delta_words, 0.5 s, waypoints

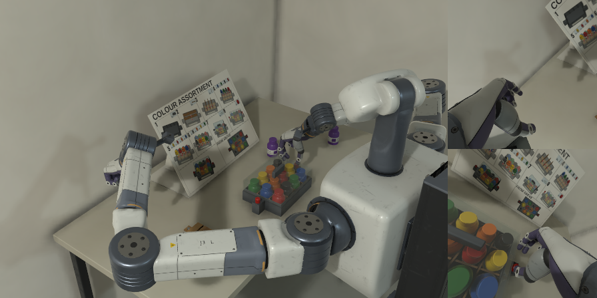R 208 988 1440, 1 100 0, -71 1 70, 33, tips 11 19 124, 24 67 125, 6 67 125, -10 40 66, -22 40 59. L -276 859 1114, 0 100 0, 68 0 -73, 47, tips 15 -4 125, 15 -90 126, 6 -43 74, -10 -40 66, -21 -39 60. Base. Camera 1833, -1 55 84, 100 2 0

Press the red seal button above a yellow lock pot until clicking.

R right 2 down 4 away 5 tipaway 0 close 8t510513499i500505500m500506500r500500500l500500500 L left 2 down 2 away 5 tipaway 0 open 1t500500500i500500500m500500500r500500500l500500500 B500501500
